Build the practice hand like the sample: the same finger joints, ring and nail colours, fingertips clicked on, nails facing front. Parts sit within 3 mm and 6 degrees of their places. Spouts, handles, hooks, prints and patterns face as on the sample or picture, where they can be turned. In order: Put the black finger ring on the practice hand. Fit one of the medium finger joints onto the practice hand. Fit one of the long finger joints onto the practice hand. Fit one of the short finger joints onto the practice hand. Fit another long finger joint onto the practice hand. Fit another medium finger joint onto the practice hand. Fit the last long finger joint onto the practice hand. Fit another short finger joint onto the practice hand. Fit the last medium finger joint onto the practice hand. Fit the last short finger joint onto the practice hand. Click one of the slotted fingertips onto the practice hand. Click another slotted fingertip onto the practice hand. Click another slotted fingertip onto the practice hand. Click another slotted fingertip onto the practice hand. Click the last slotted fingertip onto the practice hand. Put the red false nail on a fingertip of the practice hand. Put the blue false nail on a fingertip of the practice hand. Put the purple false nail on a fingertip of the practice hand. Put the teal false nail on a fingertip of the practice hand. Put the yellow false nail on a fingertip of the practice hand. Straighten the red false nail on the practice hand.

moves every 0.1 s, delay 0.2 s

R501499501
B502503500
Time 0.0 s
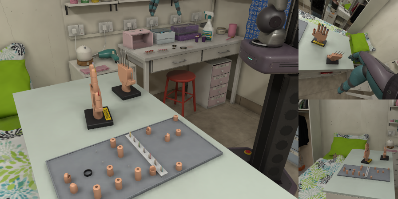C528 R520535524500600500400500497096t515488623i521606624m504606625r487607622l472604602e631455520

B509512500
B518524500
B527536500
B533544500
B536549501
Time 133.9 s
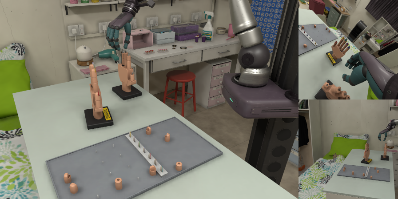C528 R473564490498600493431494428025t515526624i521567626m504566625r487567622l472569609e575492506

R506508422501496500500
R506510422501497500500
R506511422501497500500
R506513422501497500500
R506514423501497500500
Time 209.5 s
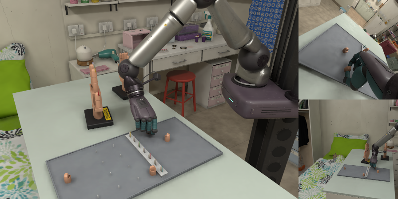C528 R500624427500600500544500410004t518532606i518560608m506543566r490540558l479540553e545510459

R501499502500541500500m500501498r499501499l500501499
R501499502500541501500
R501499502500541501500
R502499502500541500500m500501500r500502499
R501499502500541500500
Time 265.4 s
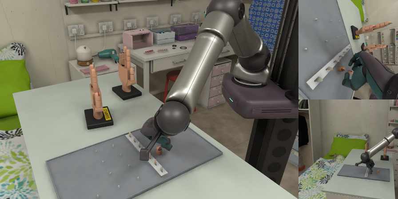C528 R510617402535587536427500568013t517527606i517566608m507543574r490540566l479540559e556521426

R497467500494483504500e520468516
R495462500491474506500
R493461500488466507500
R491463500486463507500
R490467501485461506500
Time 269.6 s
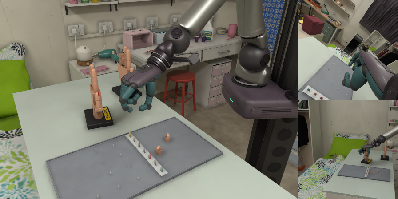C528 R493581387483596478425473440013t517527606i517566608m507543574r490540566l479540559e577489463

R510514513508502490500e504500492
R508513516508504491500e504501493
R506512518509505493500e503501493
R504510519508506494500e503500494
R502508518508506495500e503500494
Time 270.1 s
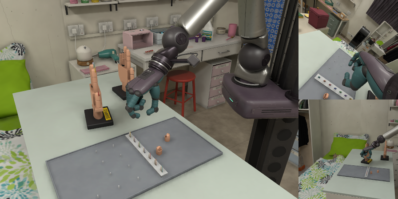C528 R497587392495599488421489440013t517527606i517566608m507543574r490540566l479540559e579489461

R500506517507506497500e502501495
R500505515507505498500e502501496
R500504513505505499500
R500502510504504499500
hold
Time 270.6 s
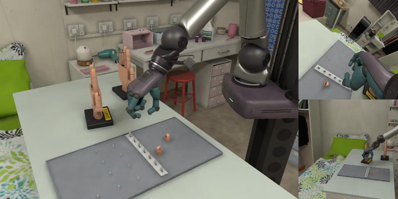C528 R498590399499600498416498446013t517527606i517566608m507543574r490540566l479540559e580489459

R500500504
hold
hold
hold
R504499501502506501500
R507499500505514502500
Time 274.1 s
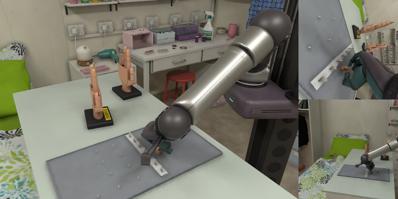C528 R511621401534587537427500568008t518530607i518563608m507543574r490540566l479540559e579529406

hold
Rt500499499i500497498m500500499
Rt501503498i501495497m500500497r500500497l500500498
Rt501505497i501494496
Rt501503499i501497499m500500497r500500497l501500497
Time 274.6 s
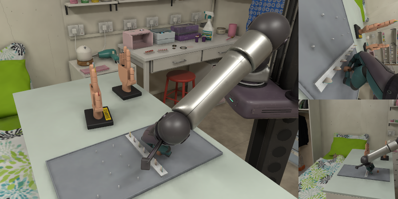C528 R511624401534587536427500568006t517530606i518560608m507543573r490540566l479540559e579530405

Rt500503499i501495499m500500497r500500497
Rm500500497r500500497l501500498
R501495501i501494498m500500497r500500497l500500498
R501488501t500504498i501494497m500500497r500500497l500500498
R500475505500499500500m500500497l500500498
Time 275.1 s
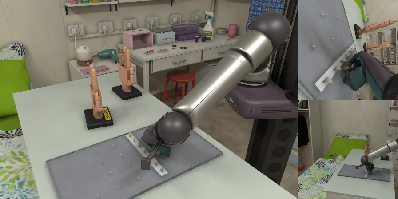C528 R511624401534587536427500568005t518532606i518560609m507543569r490540561l479540555e579530406

R497461512500497500500m500500497r500501497l500501498
R494450523500493500500i501493496m500500497l500501498
R489444537500489500500
R485443548500485500500
R483446557500482500500m500501499r499501499l500501499
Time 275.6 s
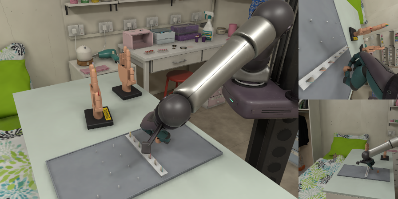C528 R509611405532587538424500565005t518532607i518560608m507543564r491541558l479541552e581523409

R481449562500480500500t500505497
R481454565501479500500t500506497i501492496m500502499
R480457567501479500500r500502499
R480460568501479500500
R479462570500478500500
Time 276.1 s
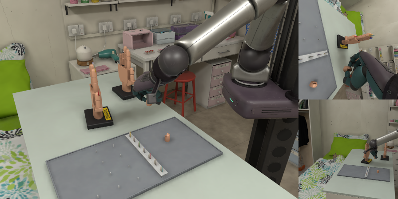C528 R500589431520587546409500541006t518532607i518560608m507545563r490542556l478542551e588500429

R479464572500478500500
R479467572500477500500
R478469573500477500500
R478471573500477501500
R478472575500477501500
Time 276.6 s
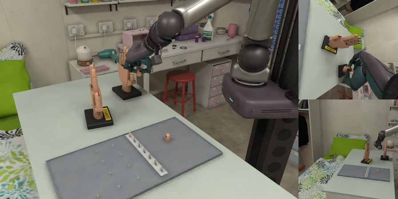C528 R491575460506587550401501511006t518532607i518560608m507545563r490543556l478542551e592488452

R479475573500477501500
R480478569500478500500
R481481565500479500500
R482484562500481501500
R482486560501482501500
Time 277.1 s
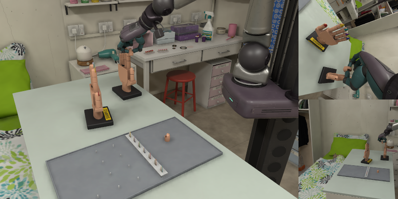C528 R482565488491587548402501480006t518532607i518560608m507545563r490543556l478542551e594484469

R483489559501482501500
R482495560500481501500
R483502559500481501500
R486513548500485502500
R491521534500490501500
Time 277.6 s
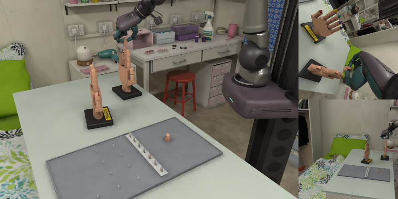C528 R475562509480587545409501458006t518532607i518560608m507545563r490543556l478542551e589484476

R496525518
R499522508t500505497
R501515502500499501500t499503498i501495497
Rt499502498m500499501r500500501
Rm500499502l500500501
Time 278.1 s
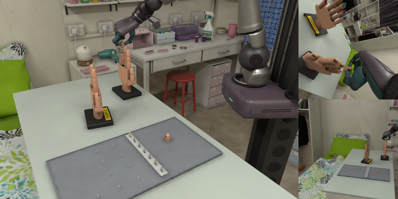C528 R471570520474587543415500448006t518532607i518560608m507545563r490543556l478542551e580486484

Rr500499501
Rr500499501
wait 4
R501499499
hold
hold
hold
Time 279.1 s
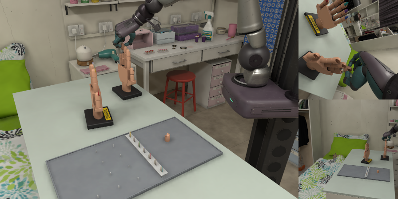C528 R471571520474586543415500448005t518532606i518560608m507544564r490542558l478542552e580486485

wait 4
R501501501499505499500t500505498i502492496m500500501r500500501l501499501
R501502501498509498500t500510495i502488493
R501504501498512498500t501512494i503485491m499500500r500500499l501500500
R501505501498512498500t501514493i503484491m500500499r499501498l500501499
R502507501499509499500m500501498
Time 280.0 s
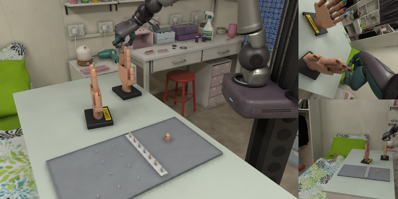C528 R471572520478588543411501454005t517532606i518560608m507544565r490542558l479541553e579487483

R502509501l500501499
R501510500l500500499
R502512501t501515492i501483489m500500499
R502515500t502518491i502481487
R503517500t503520489i503478485
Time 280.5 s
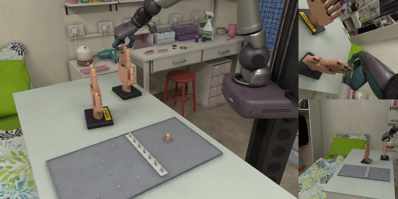C528 R471574520482588544408500462005t517532606i520560609m507545563r489543556l478542551e577487481

R502518500t504523487i503476482
R502518500t506525485i506474479
R502516500t507527482i507473479e493503500
hold
R502511499i506473481
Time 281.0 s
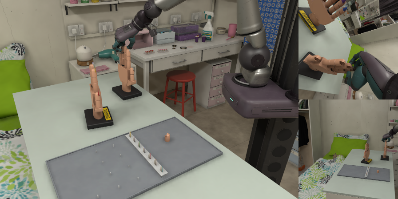C528 R471576520481588544408500462004t514533605i518560607m507545563r489543556l478542551e576487482

R501503499
R500500500
R500498500
R500497500
Ri506472479
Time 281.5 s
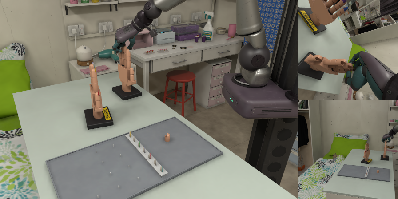C528 R472577520482588544408501462004t514534606i518561608m507545563r489543556l478542551e576488481

hold
hold
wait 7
R502499499504501504500
R502499499508502507500
R502499499508502507500
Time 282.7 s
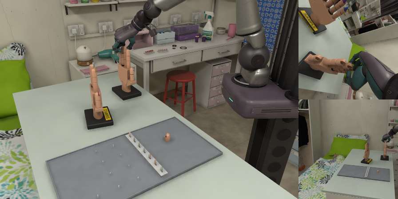C528 R471577520482588545408501461004t515534606i518560608m507545563r489543556l478542551e576487481

R502499499
R502499499502500502500
hold
hold
hold
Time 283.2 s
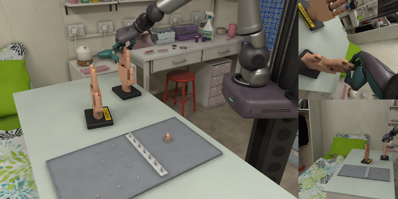C528 R471577520477583551407497463003t515534606i518561608m507545563r489543556l478542551e578487481

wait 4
R502499499503499502500
R502499499505499504500
R502499499505499504500
hold
hold
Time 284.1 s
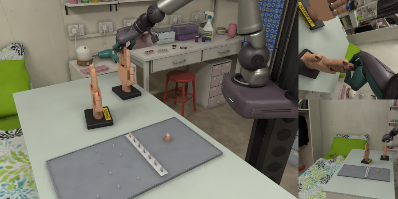C528 R471576520475580554408496462003t515534606i518561608m507545563r489543556l478542551e580486482

hold
hold
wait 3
R502497499t503515492i503484491
R502496499t500499500i500499500
R502495500t500498500i500502500
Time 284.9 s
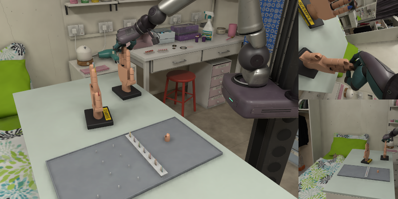C528 R471576520473579555408496461004t515534606i518560608m507545563r489543556l478542551e580486482

R501495500t500496500i500504500
R501496501t500491499i499510499m500499503r500499502l500499501
Rt501487501i499512498m500499506r500498504l500500503
Rt501491502i499509499r500499503l500499503
Rt501496500i499503500m500500506r500499507l501498506
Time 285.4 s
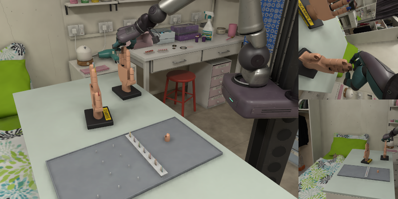C528 R471575520473579555408496461014t515527606i517568608m507545564r490542557l478541552e580486481

Rt501500499m500500506
Ri500499500l501500503
R501494500500499500500t501505500i500495500m500500503r500500503l501500503
R502485499t501505500i501495500
R505477492500494500500i501495500
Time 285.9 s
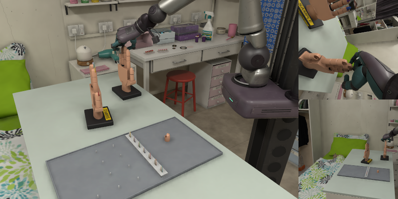C528 R471575520473579555408496461023t516521606i516573608m507544573r490541565l478540558e580486481

R511473481499486500500i500497500
R518476469499477499500t500501500i500498500
R524483457499468499500t500497500
R527491449499462499500t500502499i501495498m500500499r500500498l500500499
R528499444499459499500t500502500i500499500m500500501r500499500
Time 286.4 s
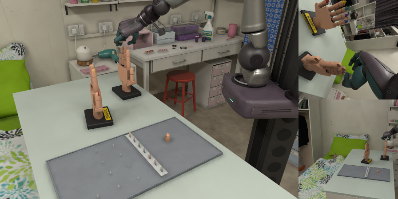C528 R476566512463580548418497443015t517526607i517567608m507544574r490541567l479539560e591484483

R529504443498458498500t500505499i500496499m500500499r500500499
R529509443498458498500t500501500i499502501m500500501r500500501
R529513443499457498500i500502500l500500501
R528516443499457498500
R528519444500457497500
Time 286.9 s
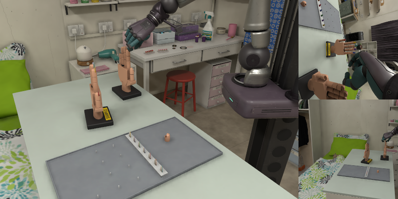C528 R485567490446581523457497410011t517528606i518565607m507544574r490540566l478539559e596483483

R528521444500458497500
R527523444500458497500e473505504
R527525443500458497500
R526527443501458497500
R526529443501458497500
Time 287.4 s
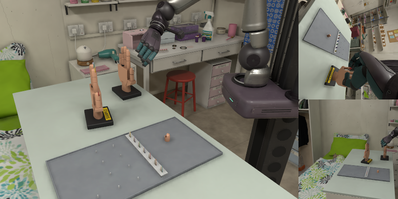C528 R496576463446583487520498402012t517528606i518566607m507544574r490541567l478539560e588484485

R526530443502458498500
R526533444502458498500
R525536444502458499500
R525539443502458499500
R524543445502460499500
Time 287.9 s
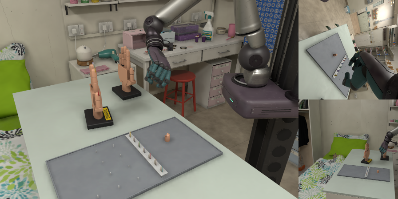C528 R507589439464585462571500430012t517528606i518566607m507544574r490541567l478539560e572489485

R522547448501463499500e444533486
R519549456501469499500e446536490
R514547467501477500500e452536496
R510540479501485500500e463531500
R506531490e474524503
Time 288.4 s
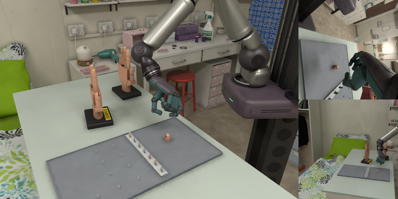C528 R515606420485586452595500470012t517528606i518566607m507544574r490541567l478539560e554499481

R503520497500496500500
R501510500
hold
hold
R501500501
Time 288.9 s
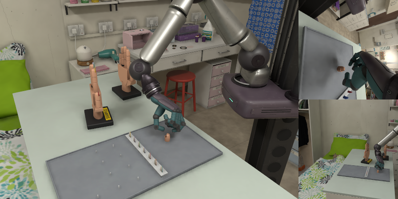C528 R517617415490587451598500480012t517528606i518566607m507544574r490541567l478539560e543509482

hold
hold
hold
hold
R501499502
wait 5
R499503501
R498507501
R499512501e491510504
R500514501t500505500i500495500e489511506
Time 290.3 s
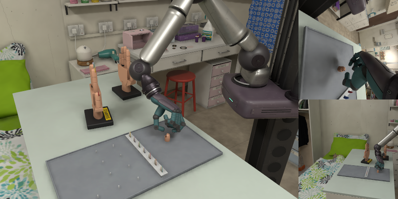C528 R517618416490587451598500480012t517528606i518567607m507544574r490541567l478539560e542509482

R501514501e490511506
R501513501e491510504
R501509500i500495500
hold
Rt501498499i501498499r500500499l501500499
